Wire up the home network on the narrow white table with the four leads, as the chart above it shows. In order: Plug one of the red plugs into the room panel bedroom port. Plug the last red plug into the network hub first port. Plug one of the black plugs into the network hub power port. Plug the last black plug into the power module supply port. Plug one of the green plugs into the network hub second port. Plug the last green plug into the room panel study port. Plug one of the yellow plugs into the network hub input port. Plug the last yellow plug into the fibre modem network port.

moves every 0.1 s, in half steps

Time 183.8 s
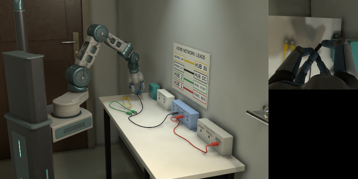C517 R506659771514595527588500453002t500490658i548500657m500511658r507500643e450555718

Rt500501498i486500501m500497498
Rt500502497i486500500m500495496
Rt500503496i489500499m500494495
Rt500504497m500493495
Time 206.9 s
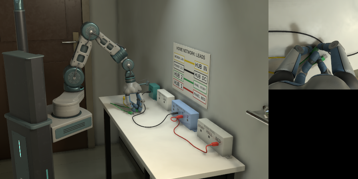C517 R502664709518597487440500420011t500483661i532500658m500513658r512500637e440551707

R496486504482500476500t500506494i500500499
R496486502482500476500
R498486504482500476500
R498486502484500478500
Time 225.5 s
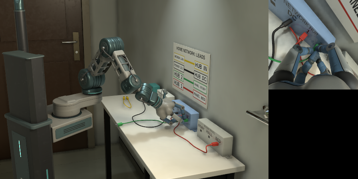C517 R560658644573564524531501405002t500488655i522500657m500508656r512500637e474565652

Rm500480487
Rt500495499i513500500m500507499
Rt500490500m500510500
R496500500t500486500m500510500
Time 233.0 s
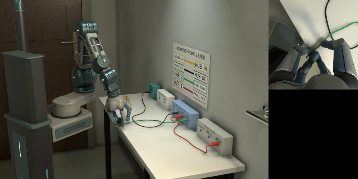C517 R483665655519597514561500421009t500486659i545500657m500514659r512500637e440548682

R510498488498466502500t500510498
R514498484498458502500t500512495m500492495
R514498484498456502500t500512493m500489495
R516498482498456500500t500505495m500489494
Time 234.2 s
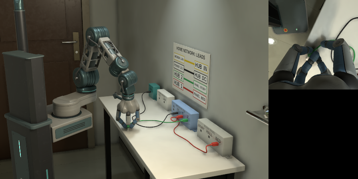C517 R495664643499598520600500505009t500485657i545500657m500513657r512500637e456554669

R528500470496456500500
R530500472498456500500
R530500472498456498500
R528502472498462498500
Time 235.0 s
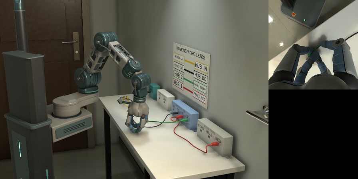C517 R504665632491599515587500549009t500485656i545500657m500513657r512500637e467560663

hold
R500500500500500500500
R500500500
hold
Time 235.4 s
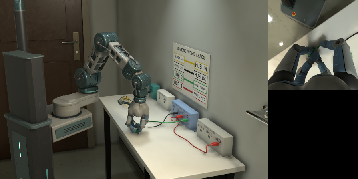C517 R505665632491599515587500550009t500485656i545500657m500513657r512500637e467560663

Rt500492501i502500500m500505500
Rt500488502
Rt500488502
Rt500497501m500504500
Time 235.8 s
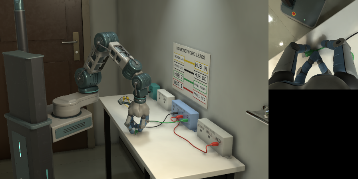C517 R505665632491599515587500550024t500474658i547500657m500517657r512500637e467560663

Rt500505500i501500500m500502500
Rt500511499m500501500
Rt500511498m500499500
hold
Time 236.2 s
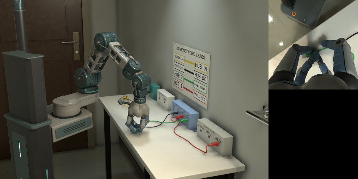C517 R505665632491599515587500550015t500484657i547500657m500518657r512500637e467560663

Rt500499500
Rt500494500
Rt500491501m500499500
Rt500496500
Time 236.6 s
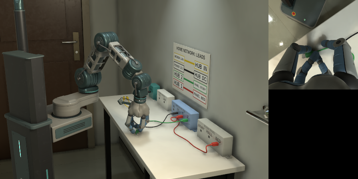C517 R505665632491599515587500550020t500478657i547500657m500517657r512500637e467560663

Rt500500501m500501500
Rt500502500m500501500
hold
hold
R500494500
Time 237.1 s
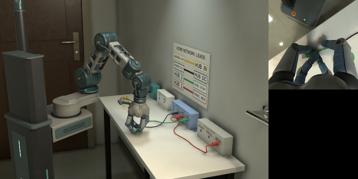C517 R505665632491599515587500550019t500480658i547500657m500518657r512500637e467560663

R500488500
R500480500500504500500
R500474500500512500500
R498476502500528500500
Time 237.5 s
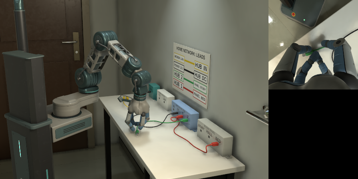C517 R505661632492599515589500546019t500480658i547500657m500518657r512500637e465558664

R496482502500544500500
R496490502498558500500e480496506
R496494502498568500500
R496496504498572500500
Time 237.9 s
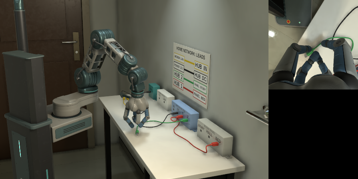C517 R504658632499599516600500507019t500480658i547500657m500518657r512500637e461557665

R498496504500574500500
R496496504500574500500
R496494504498574500500
R496496504498574502500
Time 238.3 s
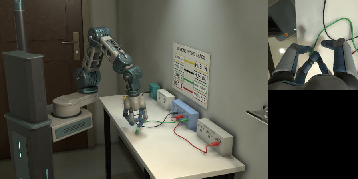C517 R504657633507599513588500453019t500480658i547500657m500518657r512500637e457554668

R496496504498574502500
R498496504498574500500
R498496506500574500500
R496496506500572502500
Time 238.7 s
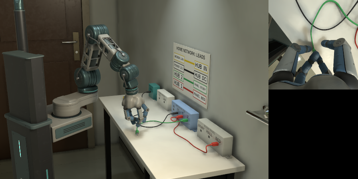C517 R503657634512599507550500413019t500480658i547500657m500518657r512500637e454551672

R498498504500572502500
R498500504500574502500
R498500506500574502500
R500500506500574502500
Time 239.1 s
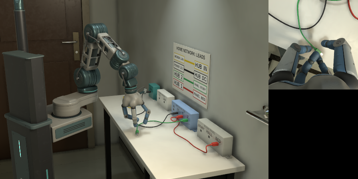C517 R503656635512599500497500400019t500480658i547500657m500518657r512500637e453550676

R498502506500574502500
R498502504500572502500
R498502504500572502500
R500502504500574502500
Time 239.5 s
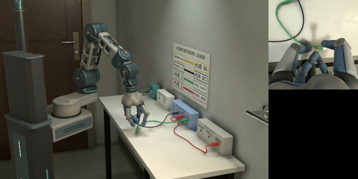C517 R502657636509599494445500416019t500480658i547500657m500518657r512500637e453550678

R500502504500574502500
R498502504502574500500
R498502504502572500500
R498502502502570502500
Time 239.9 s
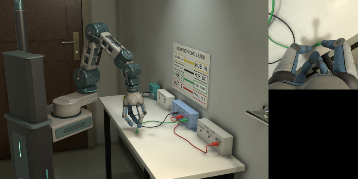C517 R502657636504600492409500458019t500480658i547500657m500518657r512500637e454550679

R500502502500564502500
R500502502500546500500
R500500502500528500500
R500500500500514500500
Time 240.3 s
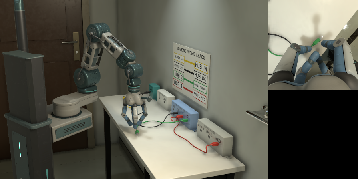C517 R502658637500600491400500493019t500480658i547500657m500518657r512500637e456550678

hold
hold
Rm500498500
hold
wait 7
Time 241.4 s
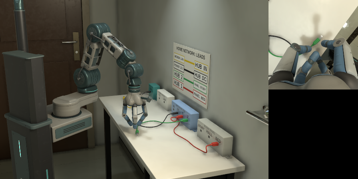C517 R502658637500600491400500494017t500480658i547500657m500516657r512500637e456550678

R508506484496502500500
R516514470492502500500e516512486
R516522472e516516486
R510524484496500498500
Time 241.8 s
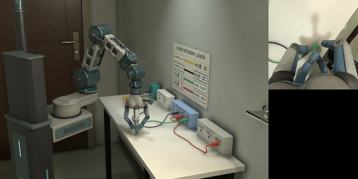C517 R504660632500599488400499495017t500480658i547500657m500516657r512500637e459553676

R504522492496500498500
R502520498
R506512500
R508504502
